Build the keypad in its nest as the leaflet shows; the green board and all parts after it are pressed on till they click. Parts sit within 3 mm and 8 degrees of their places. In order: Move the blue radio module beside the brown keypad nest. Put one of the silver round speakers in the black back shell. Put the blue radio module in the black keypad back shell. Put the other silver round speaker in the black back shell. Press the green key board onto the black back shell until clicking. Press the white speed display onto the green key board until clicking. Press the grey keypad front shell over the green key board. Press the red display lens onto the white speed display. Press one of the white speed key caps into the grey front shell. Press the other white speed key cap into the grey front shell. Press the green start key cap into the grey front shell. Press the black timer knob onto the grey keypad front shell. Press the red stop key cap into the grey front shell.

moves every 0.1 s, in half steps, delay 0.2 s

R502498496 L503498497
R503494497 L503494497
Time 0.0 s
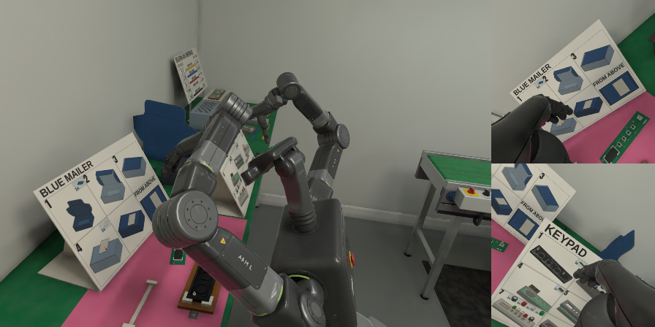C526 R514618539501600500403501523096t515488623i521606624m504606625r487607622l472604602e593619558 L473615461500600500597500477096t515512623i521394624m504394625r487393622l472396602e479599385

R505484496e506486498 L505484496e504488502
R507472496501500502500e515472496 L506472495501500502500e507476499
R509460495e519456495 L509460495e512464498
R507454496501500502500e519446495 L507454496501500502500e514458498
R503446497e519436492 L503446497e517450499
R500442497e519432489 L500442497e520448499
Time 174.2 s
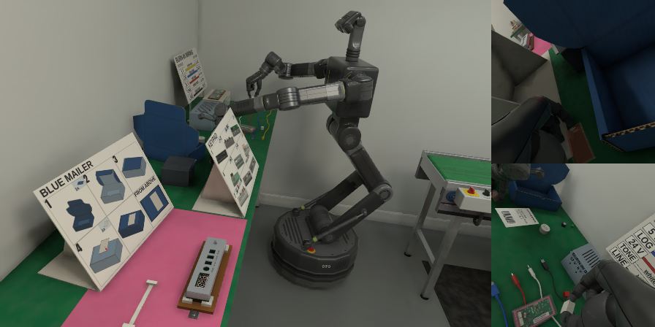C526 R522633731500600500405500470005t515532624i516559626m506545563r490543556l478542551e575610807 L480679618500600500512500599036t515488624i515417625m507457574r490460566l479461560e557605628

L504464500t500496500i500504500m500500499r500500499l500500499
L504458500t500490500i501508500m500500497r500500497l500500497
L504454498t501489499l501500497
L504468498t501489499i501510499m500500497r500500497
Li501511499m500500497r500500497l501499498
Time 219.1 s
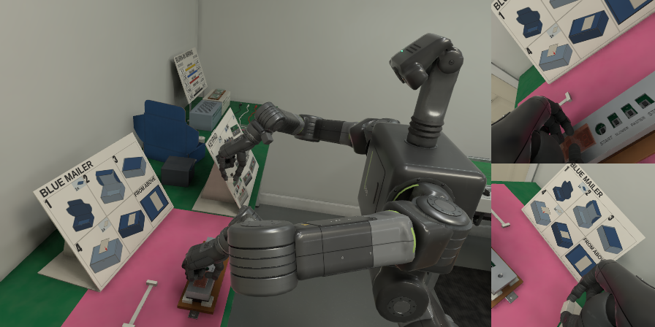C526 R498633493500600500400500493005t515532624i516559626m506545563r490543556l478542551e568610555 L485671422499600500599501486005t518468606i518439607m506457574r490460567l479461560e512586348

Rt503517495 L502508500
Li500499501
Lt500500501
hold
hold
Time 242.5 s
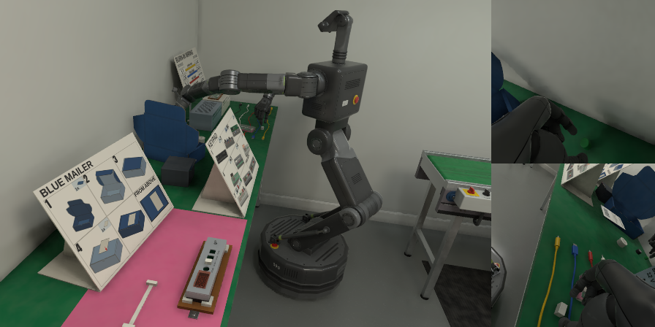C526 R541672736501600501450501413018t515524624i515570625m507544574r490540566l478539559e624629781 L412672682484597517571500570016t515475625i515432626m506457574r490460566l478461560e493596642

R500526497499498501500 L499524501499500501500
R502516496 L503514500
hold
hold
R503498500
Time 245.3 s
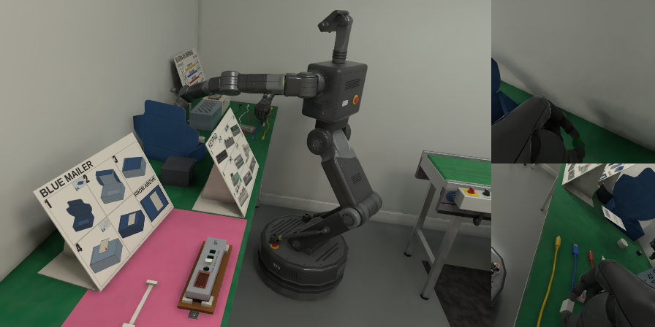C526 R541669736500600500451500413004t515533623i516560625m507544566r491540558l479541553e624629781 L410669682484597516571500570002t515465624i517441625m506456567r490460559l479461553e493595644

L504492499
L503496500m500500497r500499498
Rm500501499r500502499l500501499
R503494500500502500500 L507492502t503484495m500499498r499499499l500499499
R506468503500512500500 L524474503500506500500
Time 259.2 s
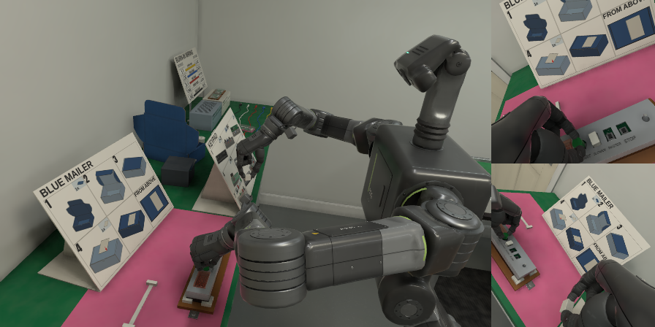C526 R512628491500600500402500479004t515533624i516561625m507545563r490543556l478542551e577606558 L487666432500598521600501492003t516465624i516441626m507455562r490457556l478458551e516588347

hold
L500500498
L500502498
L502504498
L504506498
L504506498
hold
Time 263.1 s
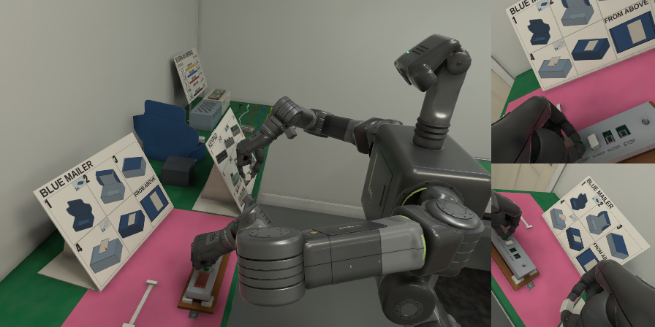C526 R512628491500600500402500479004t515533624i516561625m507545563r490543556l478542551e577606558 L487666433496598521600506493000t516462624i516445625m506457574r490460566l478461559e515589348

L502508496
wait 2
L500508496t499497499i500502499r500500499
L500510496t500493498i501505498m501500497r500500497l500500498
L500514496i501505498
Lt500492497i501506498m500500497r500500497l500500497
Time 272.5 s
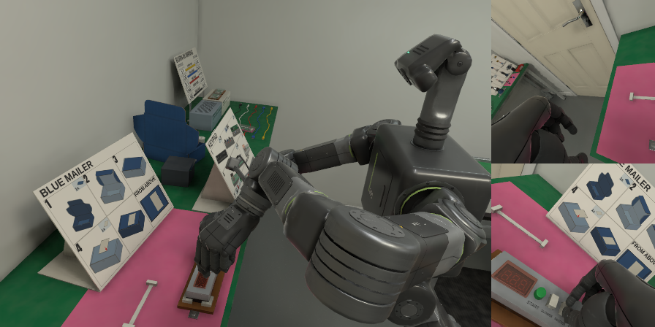C526 R489666444495600501402495517000t515538624i516555625m506544574r490540566l479539559e544630513 L495624383500600500580500560017t515475624i516431625m506456574r490460566l479461559e535563323

R502512502t500506498i501492497m500500497r500500497l500500498
Rt500504499i501494498
Rt500503499m500500497r500500497l501500497
Rm500500497r500500497l501500498
Ri501495499m500500497l500500498
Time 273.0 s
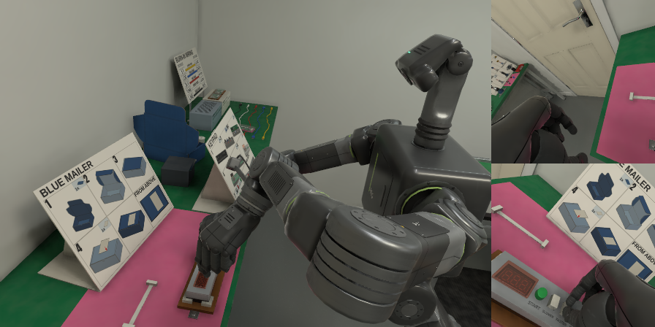C526 R489666444495600501402495518000t515539624i516555625m506544571r490540563l479539557e544630513 L495624383500600500580500560017t515475624i516431625m506456574r490460566l479461559e534563323

Ri501496499m500500497r500501498l500501498
R502508502t500501500i500498499m500500499
R502502502t500495501i500504500m500500502r500500502l500500501
R502488502t500488501i499512500m500499504r500501503l500498503
R504470502t500486500i499514500m500499504r500500504e490482503
R507446511t500488500m500499503l500499502
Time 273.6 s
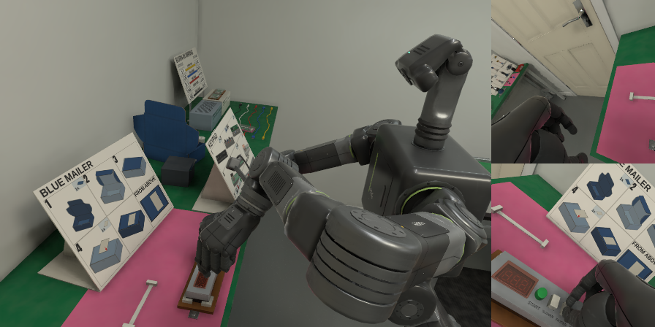C526 R489666444496600501402495518001t515535624i516558625m506544570r490541562l479539556e544630513 L495624383500600500580500560017t515475624i516431625m506456574r490460566l479461559e535563323

R515430526500498500500t499495500m500500502
R524428549500496498500t500498500r500499501l500501501
R535434574500492498500m500501501r500499501
R541440590500490498500l500501501e535468588
R544442593500490496500e541462592
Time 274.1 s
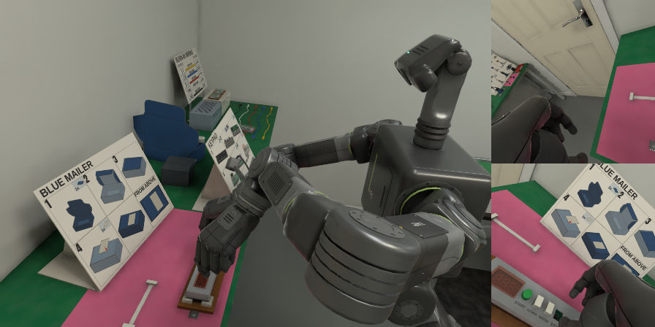C526 R492652450496600501401496516016t515524624i515569625m506543574r490540565l478539559e544624522 L495624383500600500580500560017t515475624i516431625m506456574r490460566l479461559e535563323

R544442593500490496500
R545446591500490496500
R546446593500490496500
R546444595500490496500
R541448586500490496500
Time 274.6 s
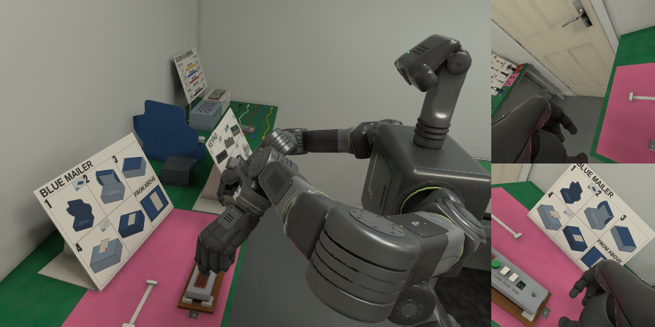C526 R503639473498600500400498507017t515524624i515569625m506544574r490540566l478539560e558615544 L495624383500600500580500560017t515475624i516431625m506456574r490460566l479461559e535563323

R535456570502492496500
R523470543500494498500
R511484521
R502496504
hold
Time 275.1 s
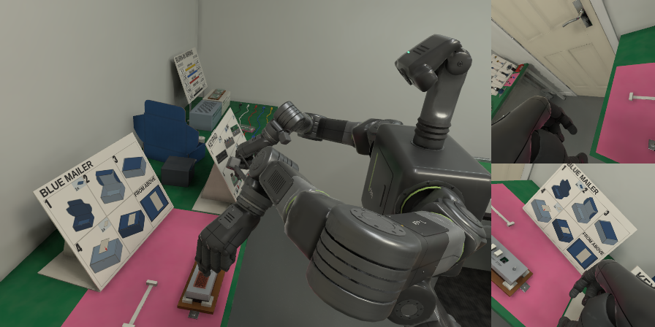C526 R512628490500600500400500500017t515524624i515569625m506544574r490540566l478539560e573608556 L495624383500600500580500560017t515475624i516431625m506456574r490460566l479461559e535563323

hold
hold
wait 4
B500499500
B500496499
B500490499
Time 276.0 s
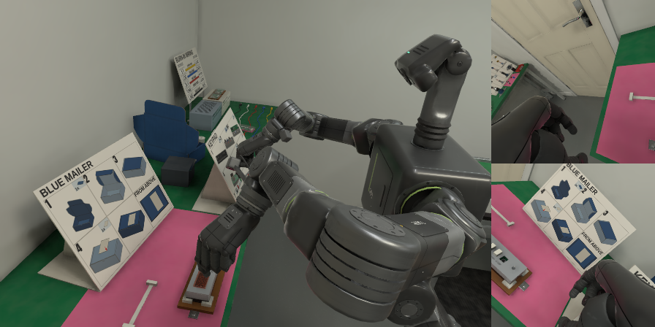C526 R512628490500600500400500500017t515524624i515569625m506544574r490540566l478539560e572608556 L495624383500600500580500560017t515475624i516431625m506456574r490460566l479461559e535563323

R502500502 B501485498
R502500504500500500500 B501479498
B501474497
B501469497
B501464496
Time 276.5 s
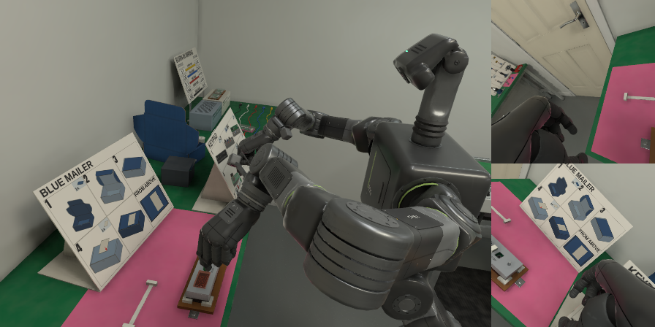C526 R513629499500600500400500501017t515524624i515569625m506544574r490540566l478539560e574608564 L496624392500600500580500559017t515475624i516431625m506456574r490460566l479461559e535563332

B501460495
B502455494
B502452494
B502447494
B502443494
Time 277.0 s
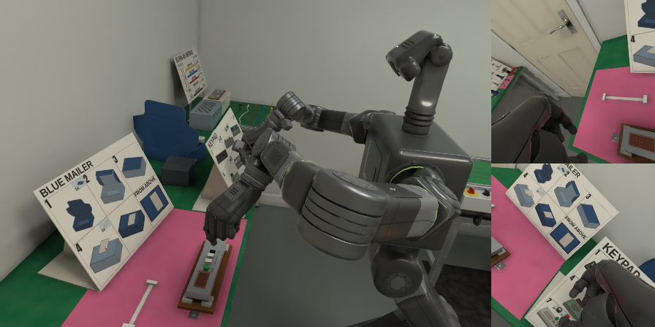C526 R517628521500600500400500503017t515524624i515569625m506544574r490540566l478539560e579608586 L497624415500600500582500558017t515475624i516431625m506456574r490460566l479461559e535563354

B502440493
B502438492
B502434492
B502432492
B502431492
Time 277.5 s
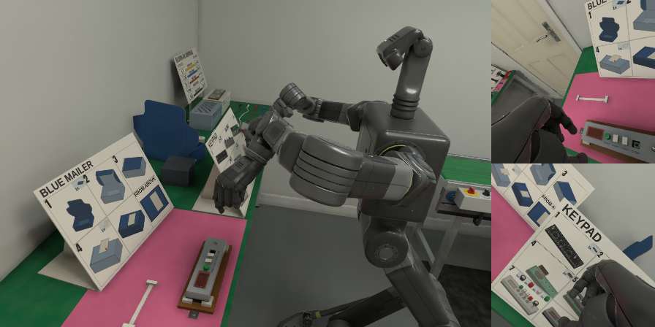C526 R522629551500600500400500505017t515524624i515569625m506544574r490540566l478539560e586608617 L500624445500600500583500556017t515475624i516431625m506456574r490460566l479461559e537563387

B502429492
B502428492
B503426491
B503426491
B503426491
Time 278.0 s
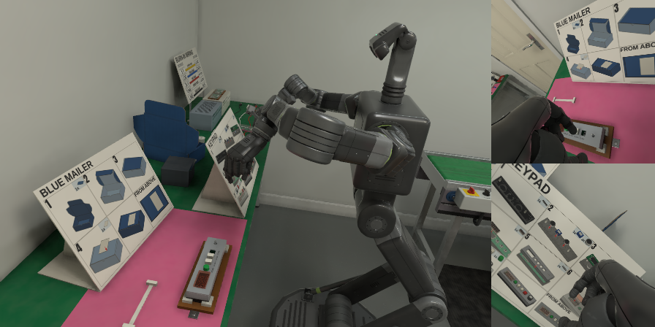C526 R530629589500600500400500508017t515524624i515569625m506544574r490540566l478539560e596608654 L505624484500600500584500554017t515475624i516431625m506456574r490460566l479461559e540563425

B502426492
B502428491
B502429492
B502430492
B502432492
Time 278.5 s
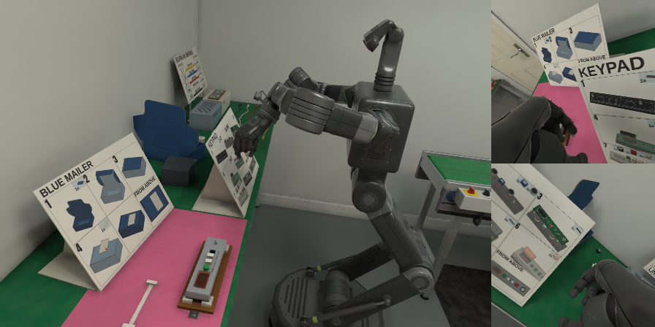C526 R539629629500600500401500511017t515524624i515569625m506544574r490540566l478539560e608608692 L511624525500600500586500551017t515475624i516431625m506456574r490460566l479461559e545563465

B502434492
B502437492
B502441493
B502443493
B502447494
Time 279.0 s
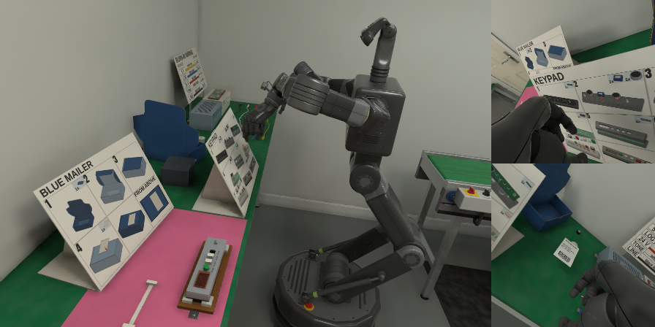C526 R550629668500600500401500514017t515524624i515569625m506544574r490540566l478539560e619608724 L519624565500600500588500548017t515475624i516431625m506456574r490460566l479461559e550563500

B502451494
B502455495
B501459495
B501464496
B501469496
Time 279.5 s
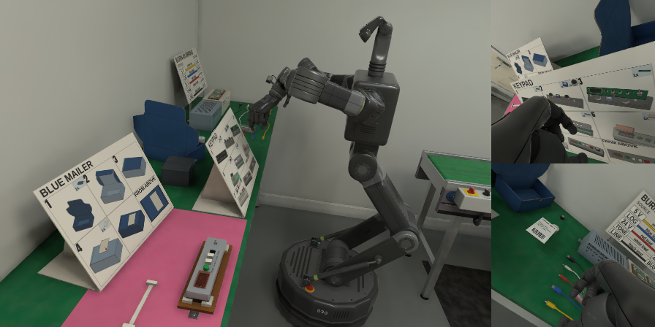C526 R557629692500600500401500516017t515524624i515569625m506544574r490540566l478539560e628608749 L524624589500600500588500547017t515475624i516431625m506456574r490460566l479461559e554563525

B501475497
B501480498
B501485499
B500490499
B500495499
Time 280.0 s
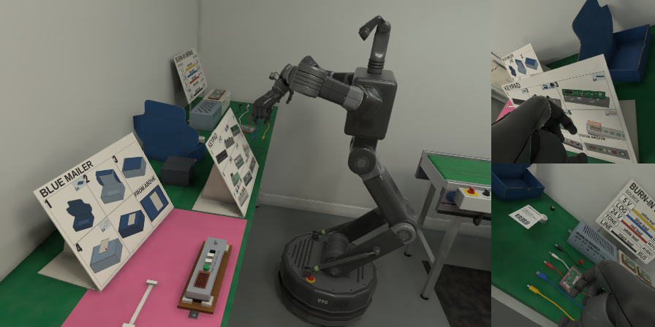C526 R562629706500600500401500517017t515524624i515569625m506544574r490540566l478539560e632608761 L527624604500600500589500546017t515475624i516431625m506456574r490460566l479461559e556563538

B506497494
B517495482
R496500501 B530491468
B542486455
B552483446
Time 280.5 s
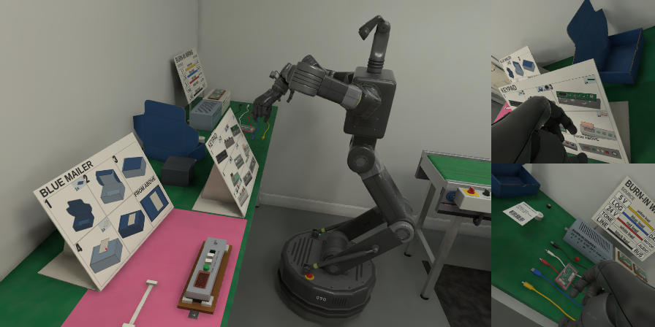C526 R562628713500600500402500521017t515524624i515569625m506544574r490540566l478539560e633608766 L523624613499600501591500541017t515475624i516431625m506456574r490460566l479461559e547563547

B556482441
B556482441
B551483445
B543485454
B531489466
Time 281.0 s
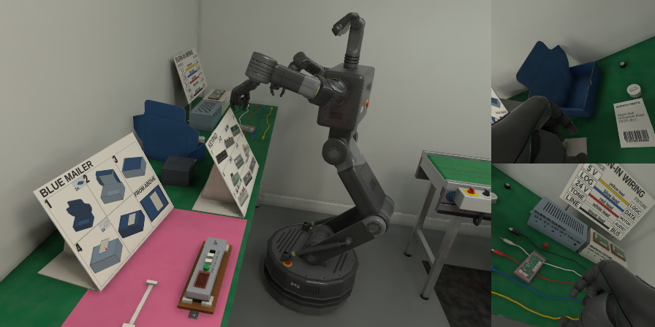C526 R556629745501600500408501539017t515524624i515569625m506544574r490540566l478539560e638608783 L499625653500600500597500524017t515475624i516431625m506456574r490460566l479461559e510563586

B518494481
hold
hold
hold
hold
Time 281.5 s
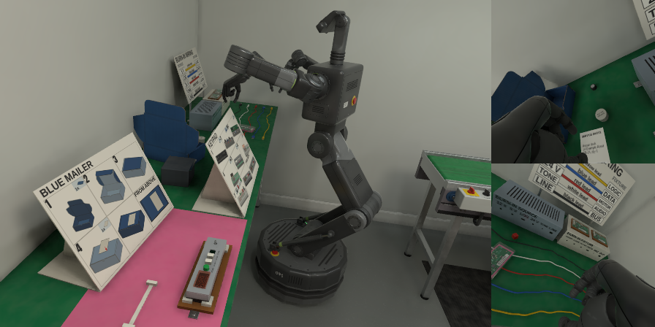C526 R557628758500600500411500546017t515524624i515569625m506544574r490540566l478539560e641608789 L493624672500600500599500516017t515475624i516431625m506456574r490460566l479461559e500563600

hold
hold
hold
hold
hold
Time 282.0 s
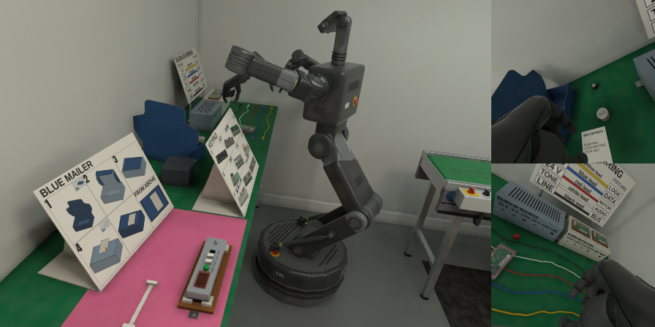C526 R557629759500600500411501546017t515524624i515569625m506544574r490540566l478539560e641608789 L493624672500600500599500516017t515475624i516431625m506456574r490460566l479461559e500563600

R477512487500504500500 L473514499500492500500t500506500i500494500
R449528479500508500500 L441530502500484500500
R424544470500512500500 L412546502500478500500
R415548468500514500500 L402552502500476500500
R410552464500516500500 L399552501500474500500
